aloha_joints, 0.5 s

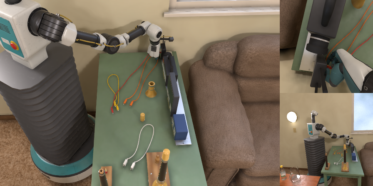R joints 45 16 42 15 -78 156, 611 -407 803, 71 14 -69, -67 -15 -72, 4, tips 13 34 104, 18 61 109, 6 45 63, -10 43 56, -22 42 51. Torso joints 380. Base. Camera -579 -968 1922, 56 33 -76, 52 -85 1
[0.787, 0.280, 0.731, 0.254, -1.363, 2.716, 0.04, 0.013, 0.034, 0.104, 0.018, 0.061, 0.109, 0.006, 0.045, 0.063, -0.010, 0.043, 0.056, -0.022, 0.042, 0.051, 0.380, 0.000, 0.000, 0.000]

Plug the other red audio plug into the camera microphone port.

[0.786, 0.279, 0.733, 0.256, -1.365, 2.716, 0.12, 0.017, 0.028, 0.106, 0.017, 0.066, 0.108, 0.006, 0.044, 0.073, -0.010, 0.041, 0.062, -0.022, 0.039, 0.057, 0.380, 0.000, 0.000, 0.001]
